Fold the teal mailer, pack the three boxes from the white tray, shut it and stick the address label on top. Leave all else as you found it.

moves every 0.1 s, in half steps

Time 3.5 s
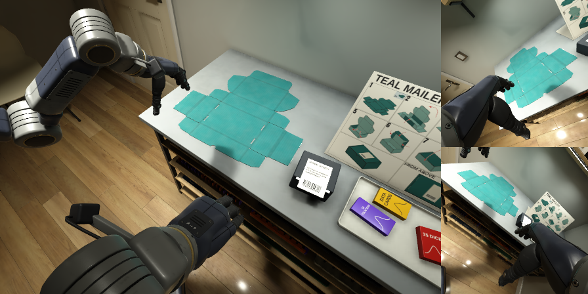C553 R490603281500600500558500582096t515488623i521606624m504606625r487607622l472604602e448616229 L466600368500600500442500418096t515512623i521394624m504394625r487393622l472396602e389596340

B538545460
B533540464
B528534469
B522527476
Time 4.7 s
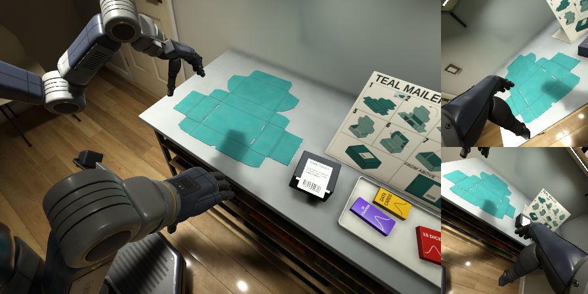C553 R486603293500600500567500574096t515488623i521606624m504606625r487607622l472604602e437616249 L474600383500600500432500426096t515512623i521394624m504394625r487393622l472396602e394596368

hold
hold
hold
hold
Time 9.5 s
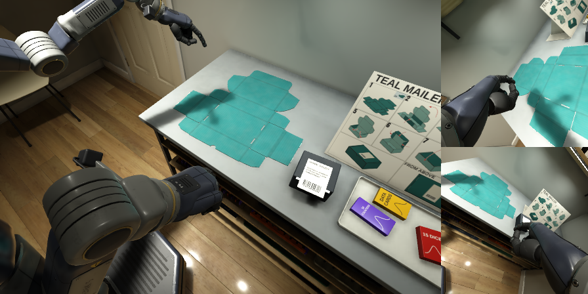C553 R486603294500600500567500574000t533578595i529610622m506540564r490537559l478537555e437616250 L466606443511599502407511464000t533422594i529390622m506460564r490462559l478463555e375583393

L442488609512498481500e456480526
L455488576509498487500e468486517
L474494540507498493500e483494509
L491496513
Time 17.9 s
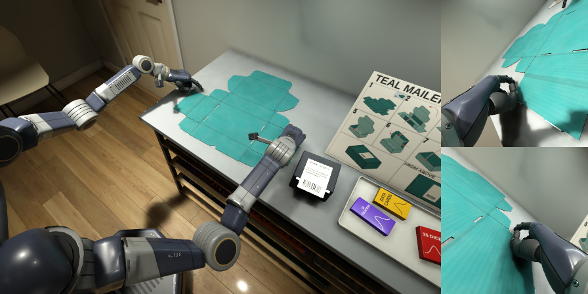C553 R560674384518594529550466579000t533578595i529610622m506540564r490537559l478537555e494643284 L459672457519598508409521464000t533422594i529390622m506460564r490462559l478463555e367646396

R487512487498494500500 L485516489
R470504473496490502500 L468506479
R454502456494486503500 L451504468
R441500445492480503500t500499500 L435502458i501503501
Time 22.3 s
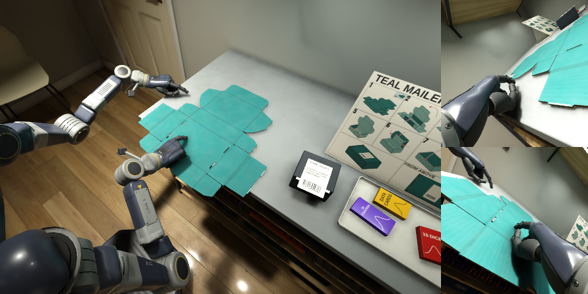C553 R457676373527590535554456571000t533580591i531615619m506540564r490537559l478537555e460675272 L445673454553585503415553494000t533422594i529391622m506460564r490462558l478463555e356656390

R510524503526502478500t500497504i497495502e459520444 L531496495499512508500
R510524503526502478500i497494502e464514451 L539494491499514510500
R510522505524502480500t500496505i497494503e479506464 L541494488501514508500
R508518503513502487500t500496506i497494503e491502483 L548496476501512506500
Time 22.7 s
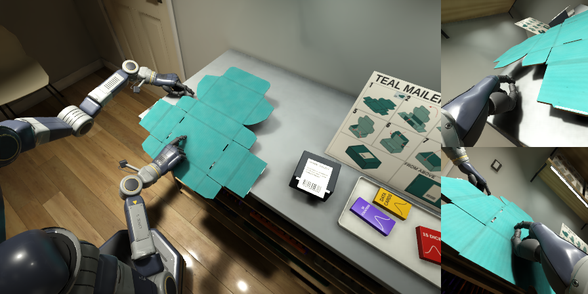C553 R458677375539576552546435561000t533580591i530614619m506540564r490537559l478537555e453678261 L451673453548588499412548501000t533422594i529391622m506460564r490462558l478463555e363650395

Rt500495506i497494503 L557498463500510504500
Rt500494507i497492503 L562498457500510502500e528490500
R508512501494502503500t500494507 L558496459500510500500
R506512499483504511500t500493508i497491503 L541492471501506492500
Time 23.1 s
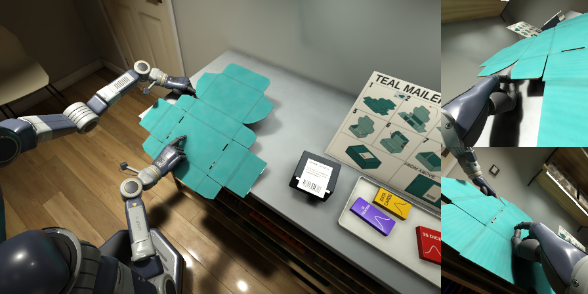C553 R458677375541573555544431558000t532580592i529612620m506540564r490537559l478537555e453678260 L465672444546589494412546510000t533422594i529391622m506460564r490462558l478463555e369647395

R507512495472504520500i497491503 L521488486499504484500
R505512492468502523500i497490503 L511486493496502480500
R505514492466502525500t501493507 L513484493496502478500i500499499
R505516494464502525500i497489504 L515482493498502478500
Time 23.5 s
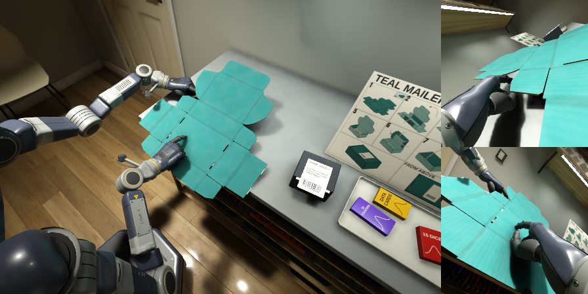C553 R457677374532584544551446567000t532577596i529615619m506540564r490537559l478537555e454678267 L468670442556583492418556511000t533422594i529392622m506460564r490462558l478463555e371650393

R504516496464502525500t501496503i497488505 L515482493498504480500
R504520496472502518500t500498501i497486506 L510488495i500497499
R504524498481502510500i497484507 L504494498
Rt499500500i497482507 Li501497499
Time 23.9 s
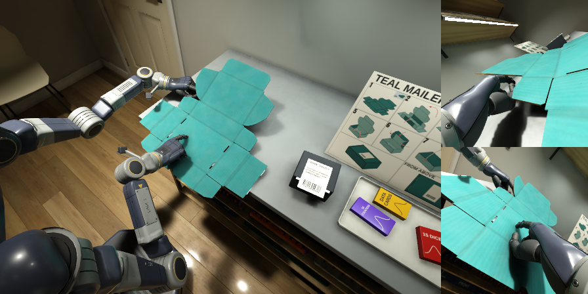C553 R456675373522592531556461574000t533574599i529619617m506540564r490537559l478537555e460675274 L471667441565576490425565512000t533422594i528391622m506460564r490462558l478463555e373650392

Rt500501499i497480508 Li501497499
Ri497479508 Li501497499
Rt500502498i498478508
R504526496t500502497i498478508
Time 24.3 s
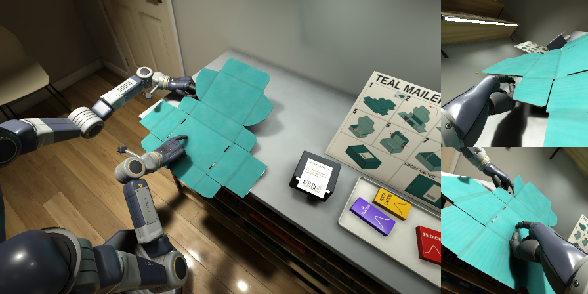C553 R456675373522592532556461574000t533574598i529618618m506540564r490537559l478537555e460675274 L471667441565576490425565511000t533422594i529390622m506460564r490462558l478463555e373650392

R504526496t500503497i498477508
Ri497476508
Ri497474508
Ri497473508 Li501497498
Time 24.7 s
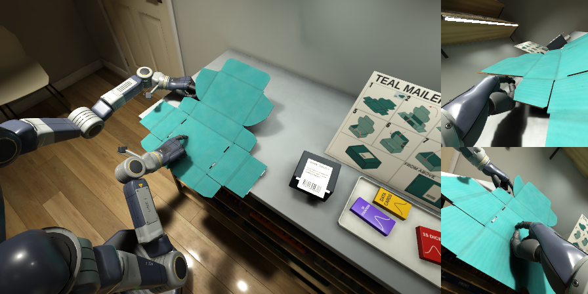C553 R457675373522592531556461573000t533577595i529617618m506540564r490537559l478537555e460675274 L471667441565576490425565511000t533422594i529390622m506460564r490462558l478463555e373650392

Ri497472508
Ri496471508
Ri496471508
Ri496470508
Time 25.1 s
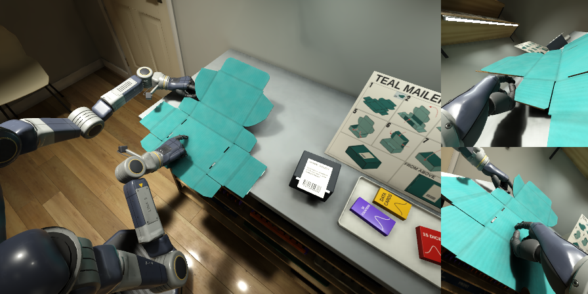C553 R457675373522592531556461573000t533578595i530615619m506540564r490537559l478537555e460675274 L471667441565576490425565511000t533422594i529390621m506460564r490462558l478463555e373650392

Ri496469508
Ri495468507
Ri495468507 Li500498499
Ri495468507
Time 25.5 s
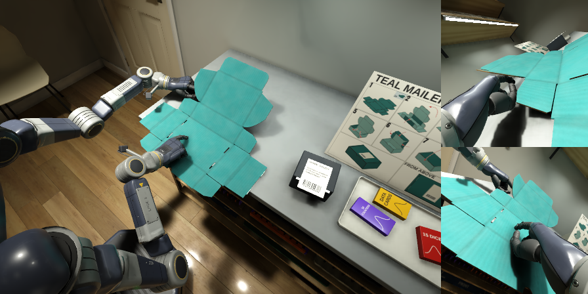C553 R457675374522592531556462573000t533578595i529613620m506540564r490537559l478537555e460675274 L471667441565576490425565511000t533422594i529390621m506460564r490462558l478463555e373650392

Ri495467507
Li501498500
L499486492500504500500
Ri496467506 L494460481500514502500
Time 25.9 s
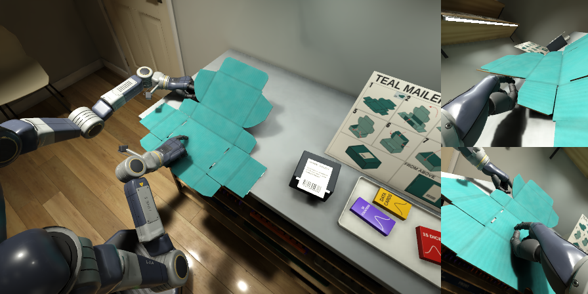C553 R457675374522592531556462573000t533578594i529612621m506540564r490537559l478537555e460675275 L471666440565576489425566512000t533422594i529390622m506460564r490462558l478463555e372650392

L486442473502522504500i501498499
Ri495467506 L477442466503526508500i501496498
Ri495466505 L467452459505526512500
L460460452505522514500i501497499
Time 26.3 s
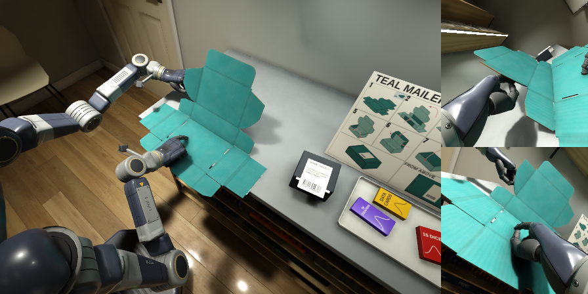C553 R457675374522592531556462573000t533579594i529611621m506540564r490537559l478537555e460675275 L465655433557579480425561527000t533422594i529388621m506460564r490462558l478463555e371645396

L456468448507516515500i501499499e465502507
Rt499499501 L457476446509514517500
L455484444508512519500t500499500i502499499
L453492442508510521500i501500500
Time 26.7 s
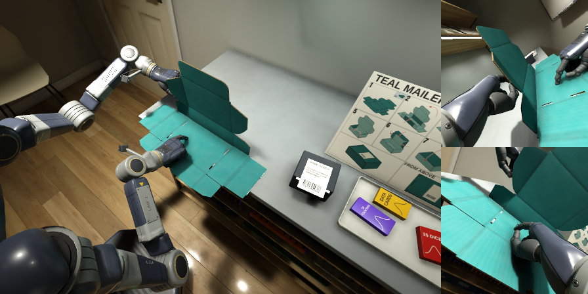C553 R457675374522592531556462573000t532578594i529610621m506540564r490537559l478537555e460675275 L455650422545587479422550538000t533423594i529388620m506460564r490462558l478463555e363647396

Ri496469505 L457500444510506523500t500499500i501501500
Rt500499501 L462508452508502519500i501502501
L467514459507500515500
L473518465505498512500i501502501e473516490
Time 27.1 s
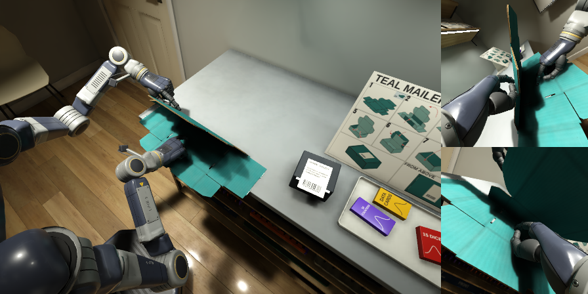C553 R457675374522592531556462573000t532578594i529610621m506540564r490537559l478537555e460675275 L446651413533593484417537542000t533422594i529389621m506460564r490462558l478463555e357651394

Rt500499502 L477520468505496510500
Ri496470505 L477522470505496510500
L482518474503496508500i501502500
L491508487
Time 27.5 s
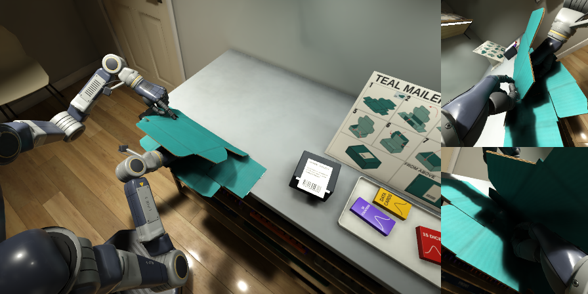C553 R457675374522592531556462573000t532578594i529610621m506540564r490537559l478537555e460675275 L440656406526596489412528539000t533422594i527389621m506460564r490462558l478463555e352655391

L506494505498502498500i503503501
L524476524497502492500
Ri495471506 L539466542495500488500
L544470550493500485500i501503501
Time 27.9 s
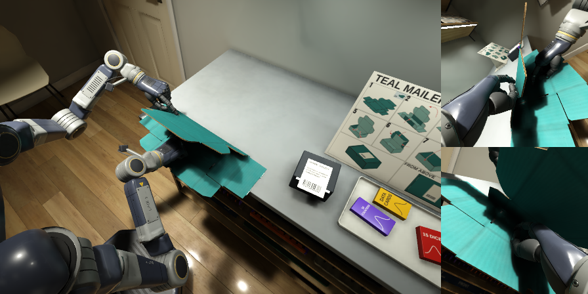C553 R457675374522592531556462573000t532578595i529610621m506540564r490537559l478537555e460675275 L444653410530595487414532539000t533422594i530390621m506460564r490462558l478463555e355652393

Rt501498501 L545480554494498481500
L547490556494494479500i499500500
L547502556492492479500i499498500
L543512558492490479500i499498500e528488504
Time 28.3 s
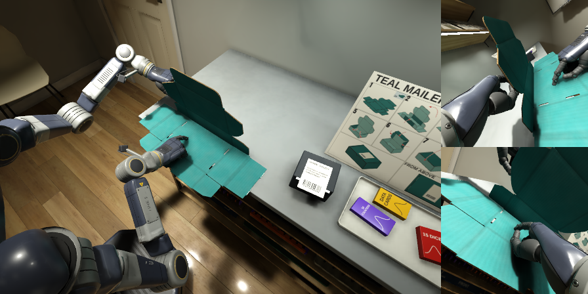C553 R457675374522592531556462573000t533578594i529610621m506540564r490537559l478537555e460675275 L455649423544588481419548533000t533422594i530391622m506460564r490462558l478463555e363648396

Ri496470505 L536520551489486485500i499499500e520492502
Rt500498502 L521522538482478496500
L510522525473470506500
L501522514467466511500
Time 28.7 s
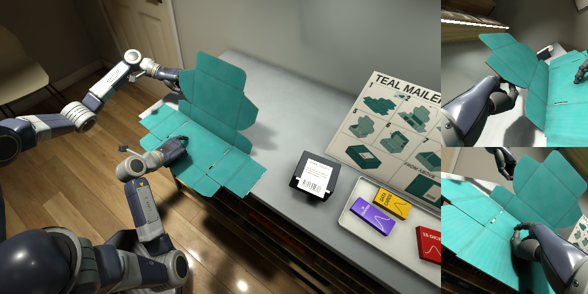C553 R457675374522592531556462573000t533578594i529610621m506540564r490537559l478537555e460675275 L461654432551583477417555513000t533422594i529390622m506460564r490462558l478463555e366648395

L495520510467466513500
L490518505467468515500
R499528492t500499502 L484514503465468515500
R499524492 L476510500465466513500
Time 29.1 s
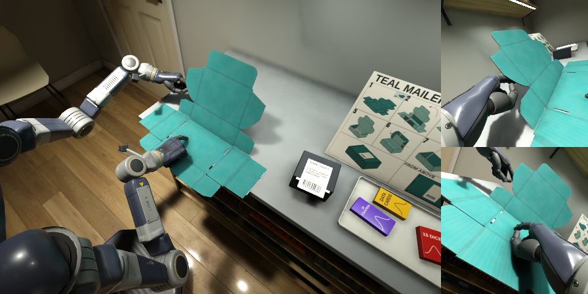C553 R457675374522592531556462573000t533578594i529610621m506540564r490537559l478537555e460675275 L458657433549581467413544478000t533422594i529390622m506460564r490462558l478463555e362652393

R499522494 L470506497465466513500
R497518494 L468502493465468515500e465516489
R497518492 L466502493465468515500
Rt500500499 L466500495465468515500
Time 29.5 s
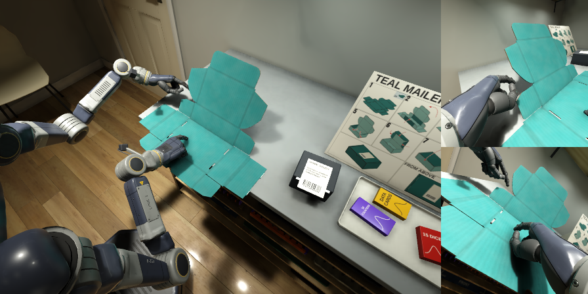C553 R457674374522593530557463574000t533577596i529609622m506540564r490537559l478537555e461674276 L451658433550576459419525447000t533422594i529390622m506460564r490462558l478463555e354657390

Rt500501499 L468498495465468513500
Ri496472504 L472498496465468513500
L478496498471474511500
Ri496473504 L490498499485486507500
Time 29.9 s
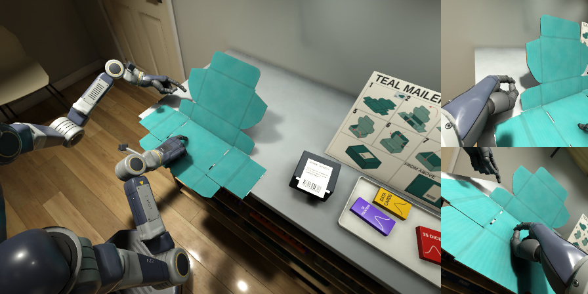C553 R457674373522593530557463574000t533578595i528607622m506540564r490537559l478537555e461674276 L445658432554569452433502426000t533422594i529390622m506460564r490462558l478463555e350659388

R499520494 L498498500
hold
Ri496475504
hold
Ri496476504
Ri497476504 L502500496
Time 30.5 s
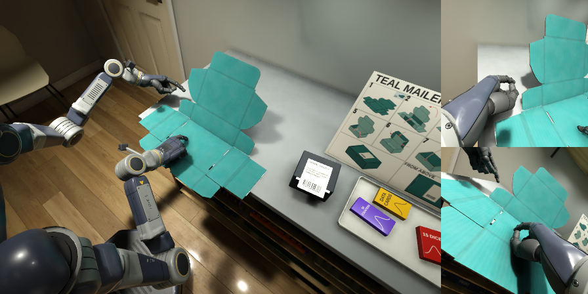C553 R457674374522593530557463574000t533578595i528607622m506540564r490537559l478537555e461674276 L445658432554569452434500425000t533422594i529390622m506460564r490462558l478463555e350658388

hold
Ri497477504 L502500498
hold
Ri497478504
L500500496500502502500
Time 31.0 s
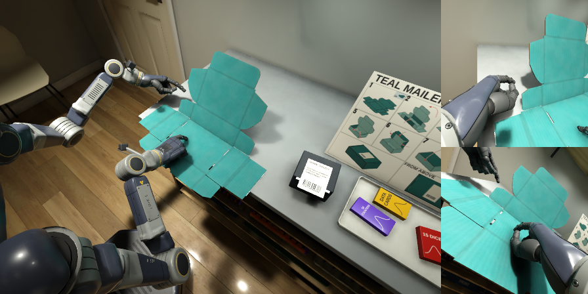C553 R457674374522593530557463574000t533578595i528607622m506540564r490537559l478537555e461674276 L445658432554569452434500425000t533422594i529390622m506460564r490462558l478463555e350658388

L492514479491510509500
Ri497479505 L485528463484520519500
L502522456491520513500
Ri497480505 L526506458500514504500
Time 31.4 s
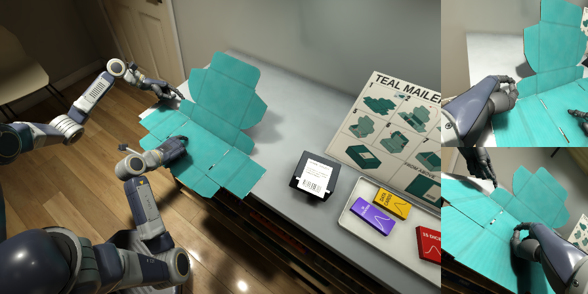C553 R457674373522593530557463574000t533578595i528608622m506540564r490537559l478537555e461674276 L443662426542570442426489433000t533422594i529390622m506460564r490462558l478463555e351657389

L516492459512514495500e498504496
L492480459523518490500
Ri497480504 L482478456525520488500
Ri498480504 L492482451525520488500i501500500
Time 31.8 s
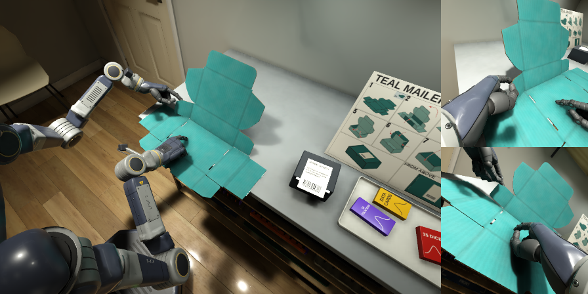C553 R457674373522593530557463574000t533578595i528609622m506540564r490537559l478537555e461674276 L443659417540575447418502442000t533422594i528390621m506460564r490462558l478463555e349660386

L506488450527520486500
Ri498481504 L518496451527520486500
L530508454527520488500
L540520461525520488500i502500499
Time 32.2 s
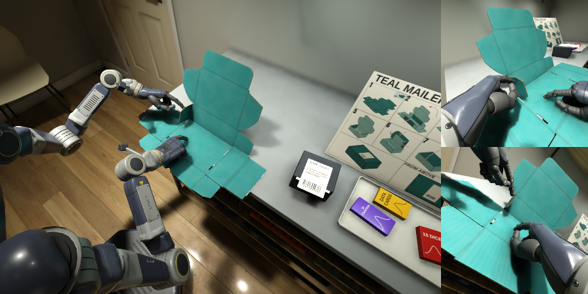C553 R457674373522593530557463574000t533578595i529609622m506540564r490537559l478537555e461674276 L447659407540581457412521457000t533422594i528390621m506460564r490462558l478463555e349664381

Ri498482504 L544528474525518488500
L548530484523518488500i501500499
L543528496521514490500i501501500
L534526501517510491500
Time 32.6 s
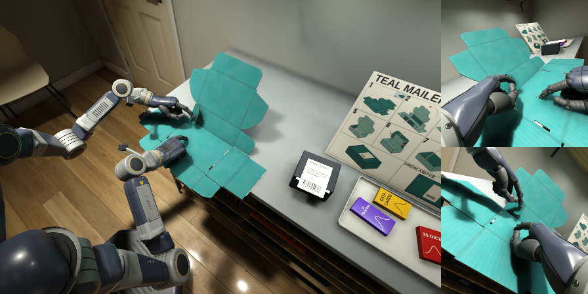C553 R457674373522593529557464574000t533578595i529609621m506540564r490537559l478537555e461674276 L456665404542584467410535473000t533422594i530390621m506460564r490462558l478463555e353666379

L520516502508506495500i500500501
Ri497482505 L506504501504504498500
L490484505510510503500i499501501
R499516494 L479468512518520506500i499500500
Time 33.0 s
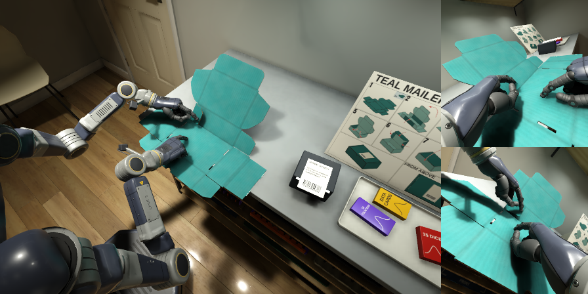C553 R457674373522593529557464574000t533578595i529609622m506540564r490537559l478537555e461674276 L458666405541586470409537482000t533422594i530391622m506460564r490462558l478463555e354665381

R503492492i498482505 L475458516519526508500e498456550
R511466487492502505500 L475458514521528508500
R543454466494498518500i497484503 L475458512521528508500
R579456443499494530500i499500499e514500453 L477458506521528508500
